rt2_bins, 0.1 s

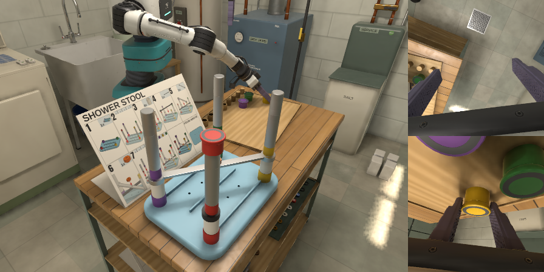R 644 3 36, 68 20 -71, -28 96 0, 48. L 420 308 340, 0 0 -100, 0 100 0, 128. Base. Camera 504 -1269 618, -12 82 -55, 99 15 0

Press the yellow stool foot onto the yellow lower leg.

0 128 128 128 128 128 128 179 128 128 128 128 128 128 0 128 128 128
